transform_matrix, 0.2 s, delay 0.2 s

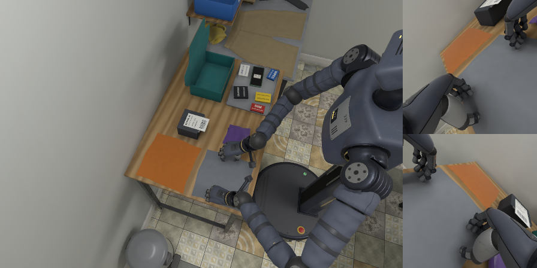R 459 61 18, 0 0 -100, 99 14 0, 38, tips 15 21 124, 21 73 126, 4 73 126, -13 73 122, -27 76 109. L 472 254 18, 0 0 -100, -96 27 0, 37, tips 15 -21 124, 21 -72 125, 4 -73 125, -12 -73 122, -28 -75 109. Base. Camera 462 558 1217, 12 -44 -89, -97 -24 -1
right matrix: -0.143 0.990 -0.003 0.459 0.990 0.143 0.003 0.061 0.003 -0.003 -1.000 0.018; gripper: 0.038; thumb: 0.015 0.021 0.124; index: 0.021 0.073 0.126; middle: 0.004 0.073 0.126; ring: -0.013 0.073 0.122; little: -0.027 0.076 0.109
left matrix: -0.273 -0.962 -0.003 0.472 -0.962 0.273 -0.004 0.254 0.004 0.002 -1.000 0.018; gripper: 0.037; thumb: 0.015 -0.021 0.124; index: 0.021 -0.072 0.125; middle: 0.004 -0.073 0.125; ring: -0.012 -0.073 0.122; little: -0.028 -0.075 0.109
base: 0.000 0.000 0.000

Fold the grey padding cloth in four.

right matrix: -0.143 0.990 -0.003 0.459 0.990 0.143 0.003 0.061 0.003 -0.003 -1.000 0.016; thumb: 0.015 0.021 0.125
left matrix: -0.273 -0.962 -0.003 0.474 -0.962 0.273 -0.004 0.254 0.004 0.002 -1.000 0.017; index: 0.021 -0.073 0.125
